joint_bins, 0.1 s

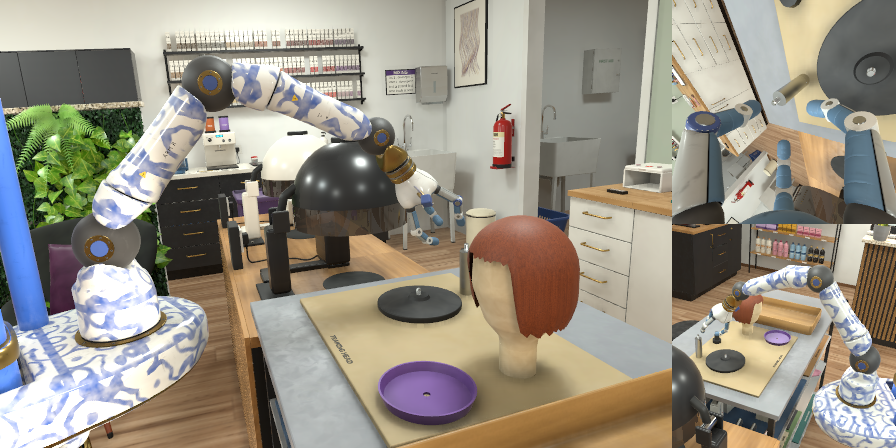R joints 29 33 2 84 2 27 -141, 655 -298 176, 54 -23 -81, -26 87 -42, 60, tips 0 -38 147, 33 19 146, -33 19 146. Torso joints 532. Base. Camera -163 -903 433, 63 74 -23, 75 -66 -6

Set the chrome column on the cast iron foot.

128 130 129 125 126 129 125 108 128 128 128 128 128 128 128 128 128 128 128 128 128
